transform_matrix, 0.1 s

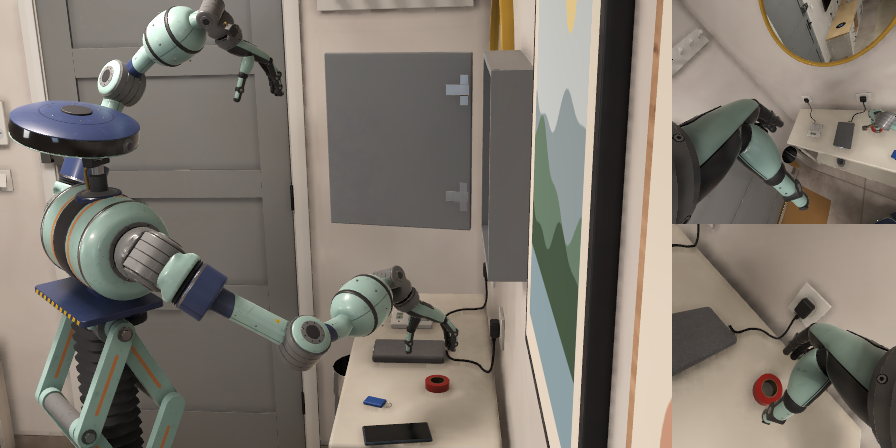R 689 -362 107, 1 1 -100, 91 -42 0, 86, tips 15 -4 124, 21 97 125, 4 97 125, -12 98 122. L 452 -34 721, 0 0 -100, -100 0 0, 96, tips 15 12 123, 21 -106 124, 4 -106 125, -13 -107 122. Camera -650 -1762 1019, 58 76 -29, 79 -62 -4
right matrix: 0.420 0.908 0.006 0.689 0.908 -0.420 0.010 -0.362 0.011 0.001 -1.000 0.107; gripper: 0.086; thumb: 0.015 -0.004 0.124; index: 0.021 0.097 0.125; middle: 0.004 0.097 0.125; ring: -0.012 0.098 0.122
left matrix: 0.002 -1.000 0.001 0.452 -1.000 -0.002 0.003 -0.034 -0.003 -0.001 -1.000 0.721; gripper: 0.096; thumb: 0.015 0.012 0.123; index: 0.021 -0.106 0.124; middle: 0.004 -0.106 0.125; ring: -0.013 -0.107 0.122

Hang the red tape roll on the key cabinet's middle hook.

right matrix: 0.423 0.906 0.009 0.690 0.906 -0.423 0.011 -0.364 0.014 0.003 -1.000 0.102; gripper: 0.081; thumb: 0.015 0.000 0.124; index: 0.021 0.093 0.125; middle: 0.004 0.094 0.125; ring: -0.012 0.095 0.122
